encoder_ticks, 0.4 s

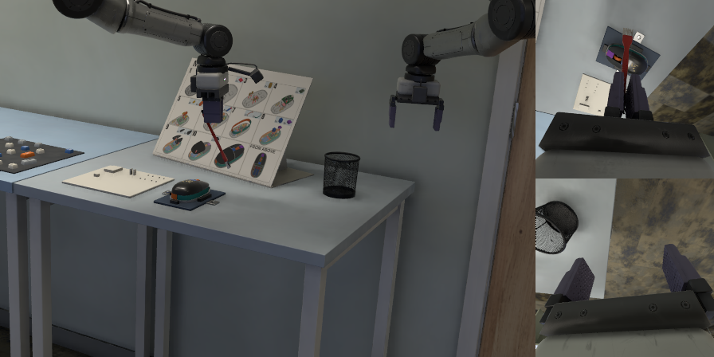R joints -57 7 2 133 5 -76 29, 54 -265 197, 0 0 -100, -43 -90 0, 94. L joints 18 53 -86 128 24 -74 -39, 165 199 195, -3 -5 -100, -85 52 0, 8. Torso joints 701. Base. Camera -1479 734 542, 89 -37 -27, -36 -93 6
1403,2125,2069,3559,2108,1181,2379,94,2249,2651,1068,3504,2318,1208,1599,8,701,0,0,2048

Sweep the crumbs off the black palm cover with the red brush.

1403,2125,2070,3559,2107,1180,2379,94,2255,2733,1059,3478,2330,1300,1518,0,701,0,0,2048
